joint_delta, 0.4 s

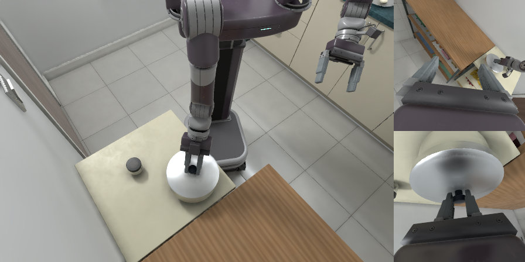R joints 0 53 39 86 23 -34 -2, 518 -237 90, 55 -21 -80, 35 94 -1, 29. L joints 32 -7 63 116 -63 -54 -159, 405 217 317, 76 -37 -53, -32 -93 18, 94. Torso joints 908. Base. Camera 846 -286 889, -51 9 -86, 16 99 1

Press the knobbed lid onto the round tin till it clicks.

R501532499473496495504471 B500500500
